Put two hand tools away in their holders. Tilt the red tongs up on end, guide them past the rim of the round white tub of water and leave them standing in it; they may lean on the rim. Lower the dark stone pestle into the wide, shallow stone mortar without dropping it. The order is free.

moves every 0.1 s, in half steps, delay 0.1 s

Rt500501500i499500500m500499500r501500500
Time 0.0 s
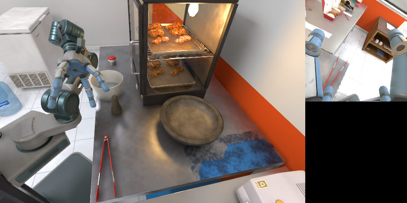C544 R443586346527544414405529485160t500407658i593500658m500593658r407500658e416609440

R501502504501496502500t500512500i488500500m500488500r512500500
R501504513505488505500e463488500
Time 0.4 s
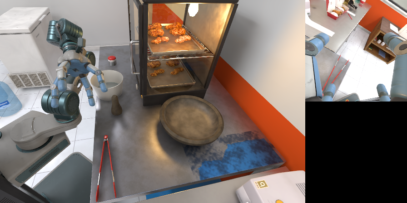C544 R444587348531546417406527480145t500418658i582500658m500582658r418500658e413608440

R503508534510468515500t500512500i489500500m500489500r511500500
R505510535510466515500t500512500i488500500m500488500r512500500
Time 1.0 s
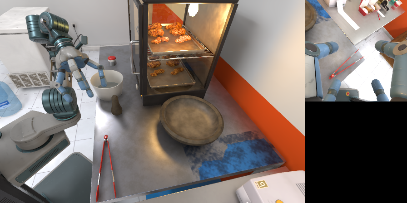C544 R445591360550561438416517449102t500441657i562500658m500562658r438500658e389597439

R505518535511468513500t500504500i495500500m500495500r505500500
R505520535511468513500i496500500m500496500r504500500
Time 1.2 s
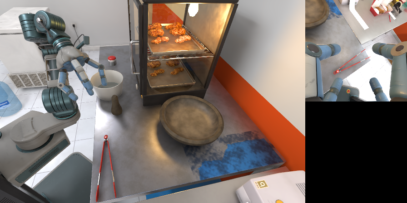C544 R446593364553566447422515439091t500445657i556500658m500556658r444500658e382593437

R507522535510466515500t500509499i489500499m500489499r511500499
R507524535512466516500t500501500i499500500m500499500r501500500
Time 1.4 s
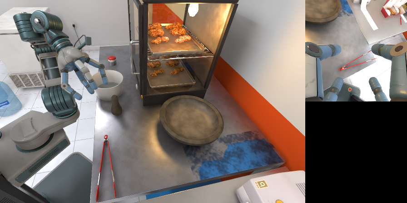C544 R447595368556571457429513431088t500447657i554500658m500554658r446500658e376589434

R505526535513466514500i501500500m500501500r499500500
R506528533511466513500i503500500m500503500r497500500
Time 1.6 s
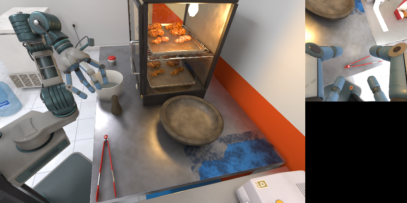C544 R448598372556576467437513423082t500450657i551500657m500551657r449500657e371585431

R505528535511466513500e469454471
R507530533510468515500e482454468
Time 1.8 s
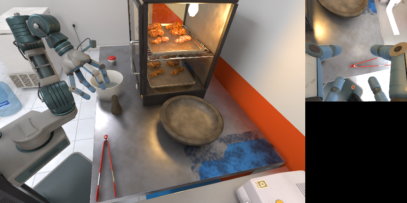C544 R448600375556579475445513418085t500448657i552500657m500552657r448500657e365580426

R507532535510468515500e487458463
R507534533511466513500
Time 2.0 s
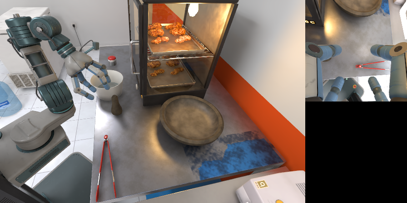C544 R449604379553584487457514411086t500448657i552500657m500552657r448500657e363575423

R507538535511466513500
R507538535511466513500
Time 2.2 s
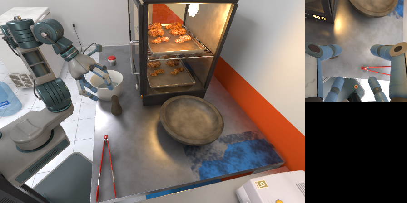C544 R450608383550587498468516407086t500448657i552500657m500552657r448500657e362570419

R509540534511466513500
R509542534513466514500
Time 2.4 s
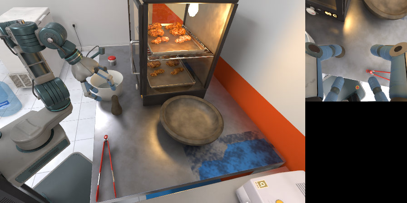C544 R450613387545589507479518404086t500448657i552500657m500552657r448500657e364567415

R507542535513468514500
R507542533511468513500
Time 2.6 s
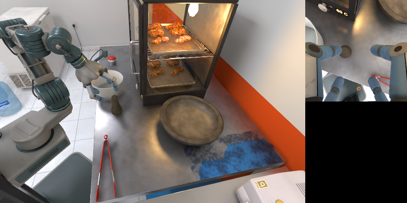C544 R451617391539591516490522403086t500448657i552500657m500552657r448500657e367564411

R507536529509472513500
R504528522508480510500
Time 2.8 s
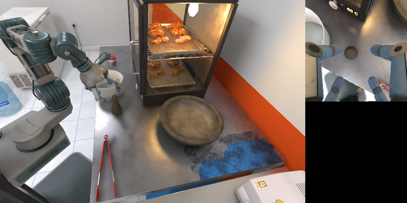C544 R452622395532592524500525403086t500448657i552500657m500552657r448500657e370562407

R503516511505488505500
R501506504502496501500
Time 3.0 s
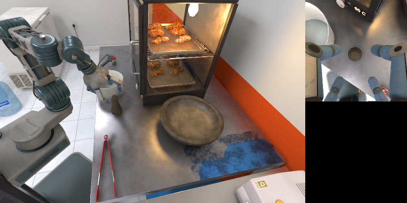C544 R452624397527592528505527404086t500448657i552500657m500552657r448500657e373561404

hold
R500500500
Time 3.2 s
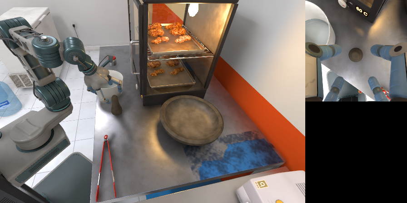C544 R452625397527592528506528404086t500448657i552500657m500552657r448500657e374561403

Rt500501500i499500500m500499500r501500500
R505512505t500505500i495500500m500495500r505500500
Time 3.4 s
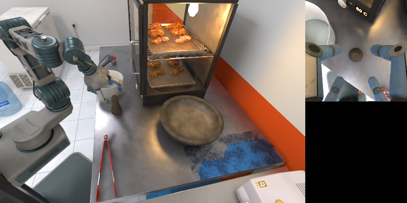C544 R452625397527592528506528404086t500448657i552500657m500552657r448500657e374561403

R513532514
R516554519t500505500i495500500m500495500r505500500
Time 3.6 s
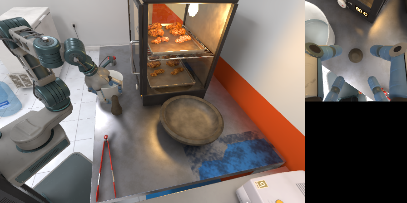C544 R453627398527592528506528404080t500450657i550500657m500550657r450500657e374561403

R516570519t500505500i495500500m500495500r505500500
R509568513t500505500i495500500m500495500r505500500
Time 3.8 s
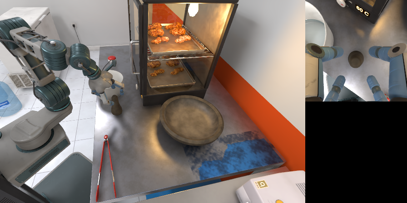C544 R455633400526592529506528404075t500453657i547500657m500547657r453500657e373561401

R505554505t500505500i495500500m500495500r505500500
R500532500t500505500i495500500m500495500r505500500
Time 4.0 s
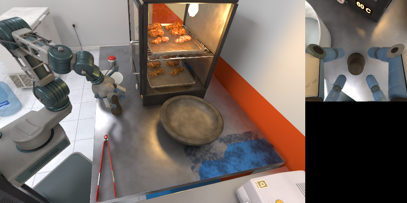C544 R456640401526592529506528404069t500457657i544500657m500544657r456500657e374560400

R500514500t500505500i495500500m500495500r505500500
R500502500t500505500i495500500m500495500r505500500
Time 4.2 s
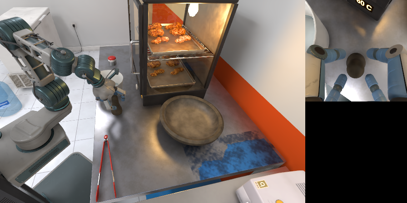C544 R456643401527592528506528404062t500460657i541500657m500541657r459500657e375560399

Rt500505500i495500500m500495500r505500500
Rt500505500i495500500m500495500r505500500
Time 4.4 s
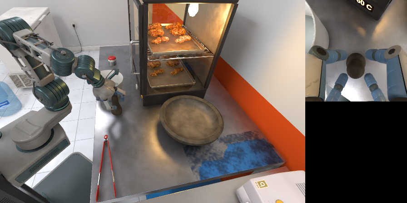C544 R456643401527592528506528404056t500463657i538500657m500538657r462500657e375560399

Rt500505500i495500500m500495500r505500500
Rt500505500i495500500m500495500r505500500
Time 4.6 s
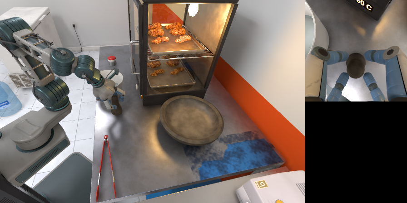C544 R456643401527592528506528404052t500466657i536500657m500536657r464500657e374560399

Rt500505500i495500500m500495500r505500500
Rt500505500i495500500m500495500r505500500
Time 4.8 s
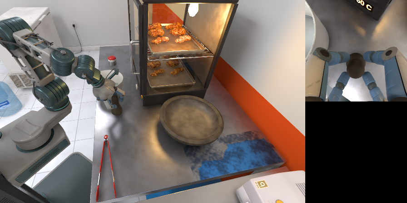C544 R456643401527592528506528404045t500469657i533500657m500533657r467500657e374560399

Rt500505500i495500500m500495500r505500500
Rt500505500i495500500m500495500r505500500
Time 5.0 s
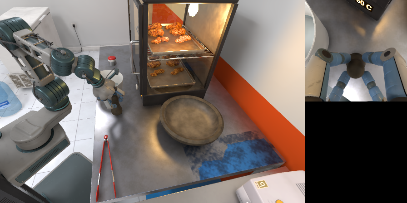C544 R456643401527592528506528404038t500473657i529500657m500529657r471500657e374560399

Rt500501500i495500500m500495500r505500500
Rt500499500i495500500m500495500r501500500
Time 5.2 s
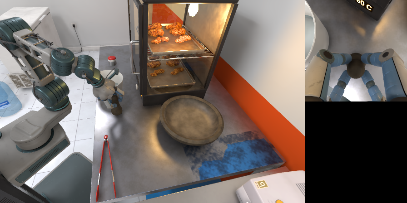C544 R456643402527592528506528404033t500474658i527500657m500527657r473500658e374560399

Rt500502499i499500499m500499499r502500499
Rt500514494i483500492m500483492r519500492
Rt500524488i469500482m500469482r533500481
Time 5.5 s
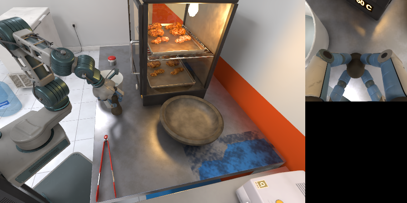C544 R456643401527592528506528404033t500474658i525500657m500526658r473500658e374560399

Rt500522489r531500482
Ri471500483
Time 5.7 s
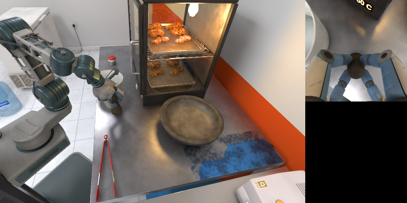C544 R456643401527592528506528404029t500476657i524500657m500524657r475500657e374560399

Rr530500483
hold
R502494501t500520490
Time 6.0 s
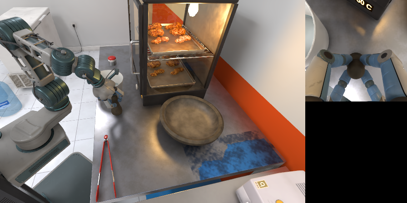C544 R456643401527592528506527404029t500476657i524500657m500524657r475500657e374560399

R504470499
R510442494t500521489i470500482m500469482r532500481
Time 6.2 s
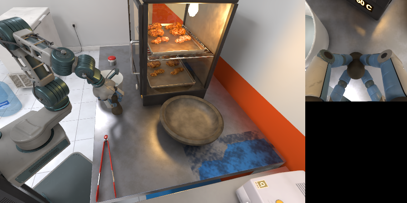C544 R456642402526592528506527404029t500476657i523500657m500524657r475500657e374560399

R520414487500502500500t500524487i466500479m500465478r536500478
R530402473500506500500t500526485i463500475m500462474r539500474
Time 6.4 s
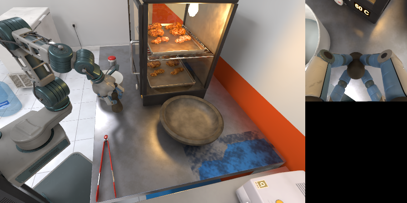C544 R457635401527592528506527404029t500476657i523500657m500524657r475500657e374560400

R545414450500510500500t500527484i461500473m500460472r541500472
R558438431499516502500
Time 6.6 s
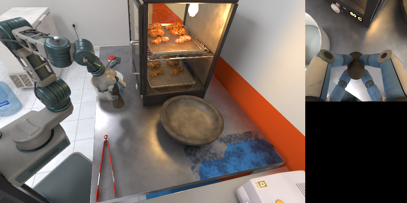C544 R461625398528592527503527404028t500477656i523500656m500524657r475500657e377560399

R568466419501520502500
R571486414501522502500
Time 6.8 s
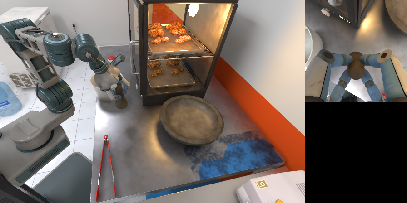C544 R467619390528593524496526404028t500477656i523500656m500524657r475500657e384559395

R575496417499524502500
R585498426498526499500
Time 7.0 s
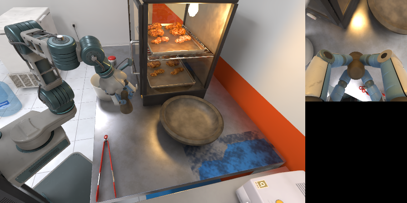C544 R475619380529593522488527404028t500477656i523500656m500524657r475500657e393559390

R595498447498526499500
R605496467498528501500
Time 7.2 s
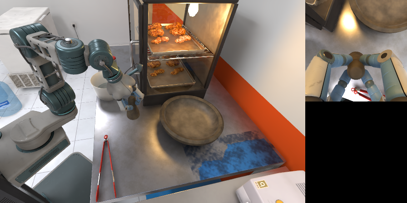C544 R484619373530593519479526406028t500477656i523500656m500524657r475500657e400559385

R611496487498528501500
R612496506498528499500
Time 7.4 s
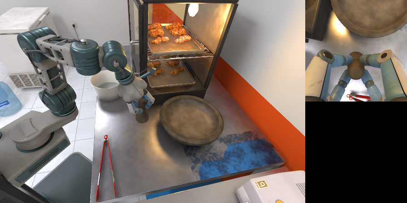C544 R496619369530594515469525408028t500477656i523500656m500524657r475500657e408561380

R611496520499526498500
R608494530498526499500
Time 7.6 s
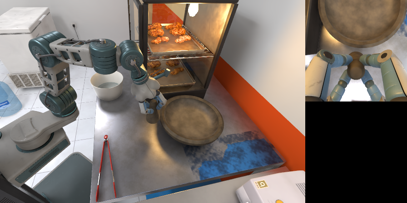C544 R508619370531594511460524412028t500477656i523500656m500524657r475500657e418563377

R606494537498524499500
R599496540499522498500
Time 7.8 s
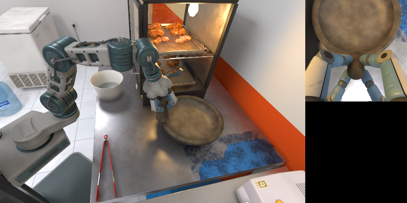C544 R519619373531595508451523416028t500477656i523500656m500524657r475500657e427566376

R576496533501516498500
R551494525501510498500
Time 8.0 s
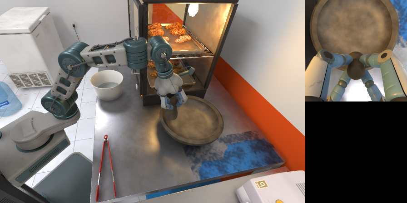C544 R529619377531595505445522419028t500477656i523500656m500524657r475500657e437571376

R526492511501506498500
hold
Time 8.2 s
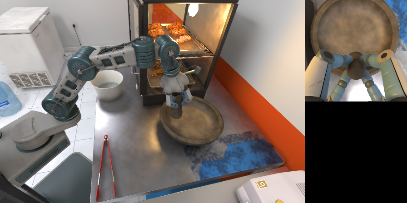C544 R534619379531595504443522421028t500477656i523500656m500524657r475500657e444574375

hold
R498496499
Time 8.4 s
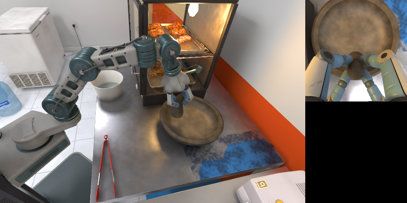C544 R534619379531595504442523421028t500477656i523500656m500524657r475500657e445575376

R500500500
R506516502
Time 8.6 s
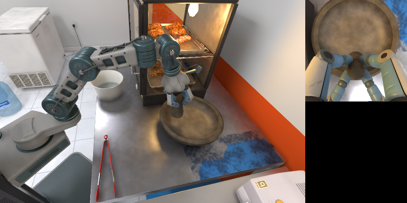C544 R534619379532595504443523421028t500477656i523500656m500524657r475500657e445575376

R512532503
R519546505
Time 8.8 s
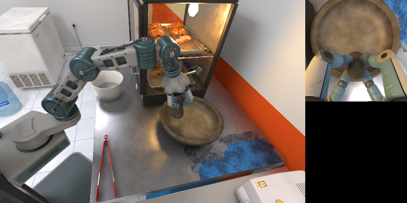C544 R535621379532595505443523421028t500477656i523500656m500524657r475500657e445575376

R520548503
R516546502
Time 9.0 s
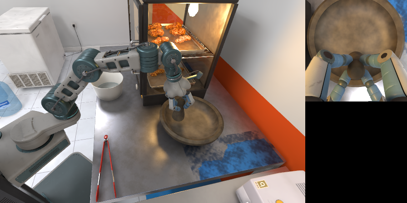C544 R537627380531595505443523421028t500477656i523500656m500524657r475500657e446577377

R510538503499500498500
R504526501e501514513
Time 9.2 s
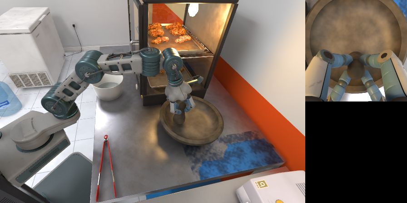C544 R539632380532595505443523421028t500477656i523500656m500524657r475500657e447579378

R500516500
R500506500
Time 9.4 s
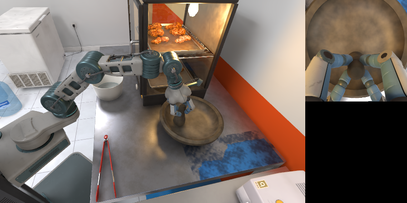C544 R540635380532595504443523421028t500477656i523500656m500524657r475500657e447581380

R498500499t500526486m499460472
hold
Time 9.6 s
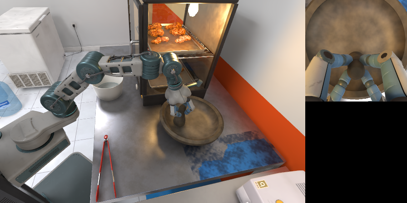C544 R540636380532594504443523421028t500477656i523500656m500524657r475500657e447581380

hold
R500500500t500519491i472500483m499470482r531500482
Rt500506498i491500496m500491496r510500496
Rt500499500i501500500m500501500r499500500
Rt500497500i503500500m500503500r497500500
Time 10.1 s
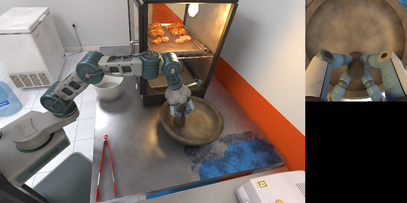C544 R540636380533594504443523421030t500476657i524500657m500525657r474500657e447581380

Rt500495500i505500500m500505500r495500500
Rt500481500i519500500m500519500r482500500
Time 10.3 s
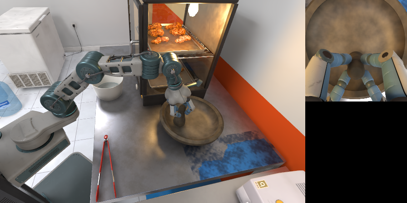C544 R540635380533594504443523421034t500474657i526500657m500527657r472500657e447581380

Rt500470500i529500500m500529500r471500499
Rt500476500i525500500r476500499
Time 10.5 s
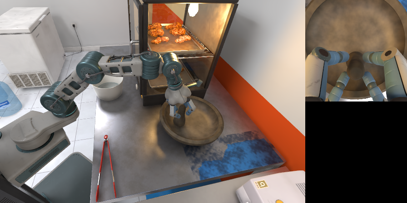C544 R540636380533594504443523421056t500462657i536500657m500537657r462500658e447581380

Ri515500500m500514500r486500500
hold
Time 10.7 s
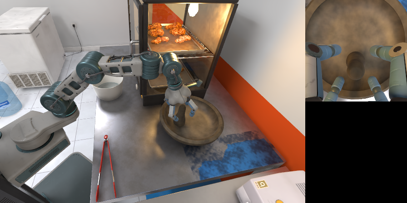C544 R540636380533594504443523421089t500445657i553500657m500553657r446500657e447581380

hold
hold
R498494499
